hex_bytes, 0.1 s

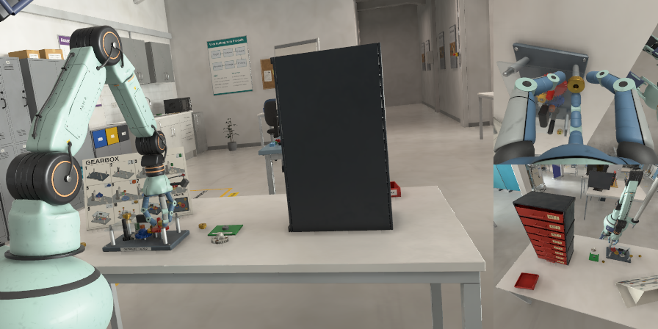R -316 380 1415, 0 100 -1, -58 -1 -82, 38, tips 0 -27 147, 23 14 146, -23 14 147. Base. Camera 472, -2 16 99, 99 12 0

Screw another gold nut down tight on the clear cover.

8008008008008017F6BBC800800800800800800800800800800800800
